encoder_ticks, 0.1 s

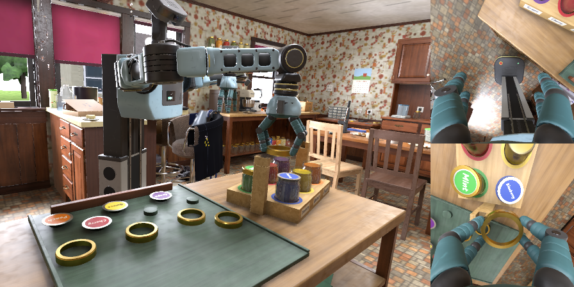R joints 96 48 -90 72 -87 95 -147, 563 -325 198, 0 0 -100, 99 -16 0, 54, tips 19 -35 131, 19 35 131, -19 36 131, -19 -37 131. L joints 104 43 -80 129 -70 98 -1, 320 102 259, 0 0 -100, 0 -100 0, 112, tips 19 66 131, 19 -66 131, -19 -66 131, -19 66 131. Torso joints 741. Base. Camera 587 -1066 340, -25 95 -19, 96 27 5
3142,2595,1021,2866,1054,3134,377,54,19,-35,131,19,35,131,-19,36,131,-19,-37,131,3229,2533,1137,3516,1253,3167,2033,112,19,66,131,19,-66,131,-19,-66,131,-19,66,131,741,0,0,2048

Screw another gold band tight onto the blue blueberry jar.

3136,2491,1004,2788,1061,3107,294,40,18,-20,128,19,9,124,-19,9,124,-19,-10,125,3228,2534,1136,3517,1252,3166,2034,112,19,66,131,19,-66,131,-19,-66,131,-19,66,131,742,0,0,2048
